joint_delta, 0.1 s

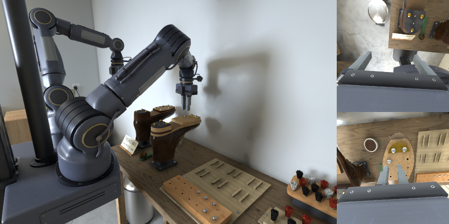R joints -9 54 24 61 -38 80 37, 580 -45 252, 0 0 -100, -1 -100 0, 21. L joints -6 1 -1 107 -21 76 11, 364 259 340, 0 0 -100, 0 -100 0, 110. Torso joints 580. Base. Camera -43 -671 473, 61 75 -27, 78 -63 0

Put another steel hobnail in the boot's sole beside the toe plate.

R550430508608505465499500 L500501500501500499500500 B500500500
